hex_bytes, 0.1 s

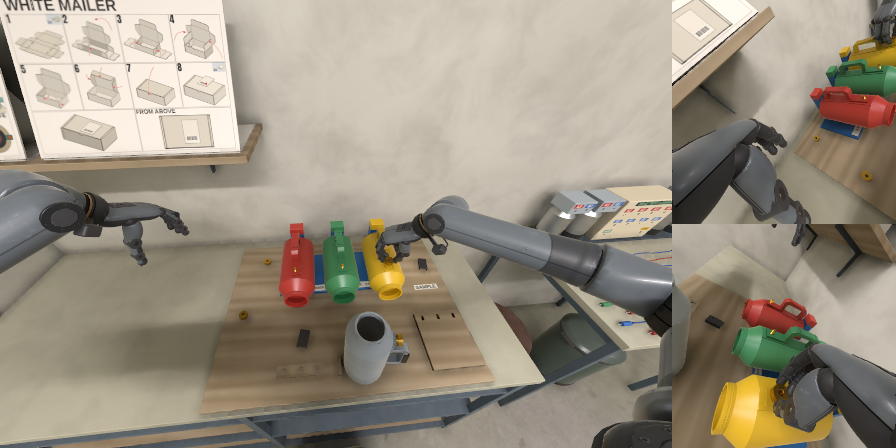R 163 525 443, 1 100 0, -92 1 39, 15, tips 15 34 122, 25 69 125, 6 62 124, -13 40 60. L -405 386 371, 0 100 0, -35 0 -94, 87, tips 17 5 123, 28 -98 125, 6 -99 125, -17 -99 121. Base. Head -5 41. Camera 723, 0 66 75, 100 0 0

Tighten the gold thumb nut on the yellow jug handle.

8067FE8018017F6741D43800800800800800800800800800800800800800800800800800800172800800800800800800800800800800800800800800800800800
